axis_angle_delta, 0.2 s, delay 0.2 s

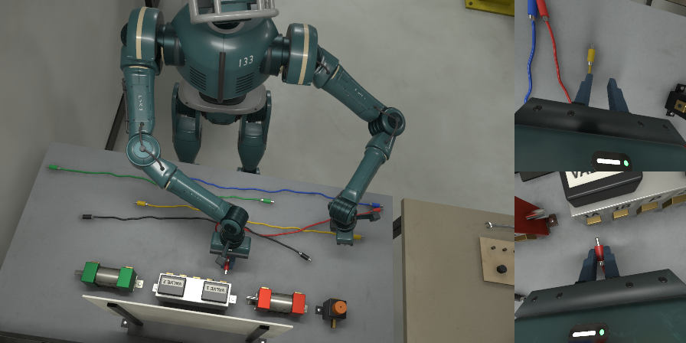R 567 57 53, 36 -4 -93, -9 -100 1, 13. L 460 430 74, 4 35 -94, 99 -12 0, 27. Base. Camera 863 28 1343, -43 8 -90, -4 99 10

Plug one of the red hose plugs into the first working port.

right position: 0.9 -0.2 -0.1; gripper: 0.0
left position: 0.0 0.0 0.0
base: 0.0 0.0 0.0
